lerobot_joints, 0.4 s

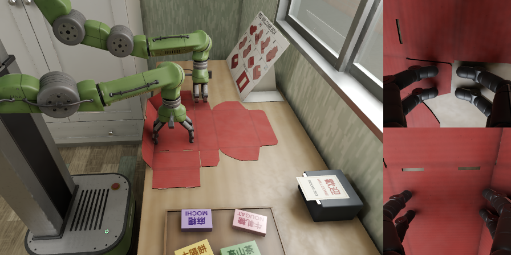R joints -20 -16 77 33 142 116 -18, 477 -50 16, 0 0 -100, -100 1 0, 111, tips 19 -63 147, 18 63 147, -18 63 147, -18 -64 146. L joints 6 19 39 35 49 -114 -58, 596 198 1, 0 -21 -98, 0 98 -21, 24, tips 19 20 130, 18 -20 131, -18 -21 131, -18 20 130. Torso joints 646. Base. Camera 500 -740 646, 5 76 -65, 100 -6 0
{"right_j1.pos": -20.2, "right_j2.pos": -16.1, "right_j3.pos": 77.0, "right_j4.pos": 33.2, "right_j5.pos": 141.8, "right_j6.pos": 115.6, "right_j7.pos": -18.0, "right_grip.pos": 88, "right_thumb_x.pos": 18.6, "right_thumb_y.pos": -63.2, "right_thumb_z.pos": 146.8, "right_index_x.pos": 18.4, "right_index_y.pos": 63.4, "right_index_z.pos": 146.6, "right_middle_x.pos": -18.4, "right_middle_y.pos": 62.8, "right_middle_z.pos": 146.6, "right_ring_x.pos": -18.4, "right_ring_y.pos": -63.9, "right_ring_z.pos": 146.4, "left_j1.pos": 5.7, "left_j2.pos": 18.6, "left_j3.pos": 38.5, "left_j4.pos": 34.9, "left_j5.pos": 49.5, "left_j6.pos": -114.2, "left_j7.pos": -57.6, "left_grip.pos": 19, "left_thumb_x.pos": 18.5, "left_thumb_y.pos": 19.9, "left_thumb_z.pos": 130.1, "left_index_x.pos": 18.4, "left_index_y.pos": -20.2, "left_index_z.pos": 130.5, "left_middle_x.pos": -18.4, "left_middle_y.pos": -20.9, "left_middle_z.pos": 130.6, "left_ring_x.pos": -18.4, "left_ring_y.pos": 20.1, "left_ring_z.pos": 130.0, "t1.pos": 646.4, "forward.pos": 0.0, "left.pos": 0.0, "turn_left.pos": 0.0}

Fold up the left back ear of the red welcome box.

{"right_j1.pos": -20.3, "right_j2.pos": -17.2, "right_j3.pos": 75.0, "right_j4.pos": 34.3, "right_j5.pos": 143.3, "right_j6.pos": 112.5, "right_j7.pos": -16.2, "right_grip.pos": 76, "right_thumb_x.pos": 18.6, "right_thumb_y.pos": -60.9, "right_thumb_z.pos": 147.1, "right_index_x.pos": 18.4, "right_index_y.pos": 56.1, "right_index_z.pos": 149.2, "right_middle_x.pos": -18.4, "right_middle_y.pos": 62.7, "right_middle_z.pos": 147.3, "right_ring_x.pos": -18.4, "right_ring_y.pos": -56.9, "right_ring_z.pos": 148.4, "left_j1.pos": 4.5, "left_j2.pos": 18.4, "left_j3.pos": 38.8, "left_j4.pos": 34.8, "left_j5.pos": 49.6, "left_j6.pos": -114.1, "left_j7.pos": -56.7, "left_grip.pos": 19, "left_thumb_x.pos": 18.5, "left_thumb_y.pos": 20.6, "left_thumb_z.pos": 130.7, "left_index_x.pos": 18.4, "left_index_y.pos": -20.9, "left_index_z.pos": 130.5, "left_middle_x.pos": -18.4, "left_middle_y.pos": -20.6, "left_middle_z.pos": 130.5, "left_ring_x.pos": -18.4, "left_ring_y.pos": 21.0, "left_ring_z.pos": 130.7, "t1.pos": 644.9, "forward.pos": 0.0, "left.pos": 0.0, "turn_left.pos": 0.0}
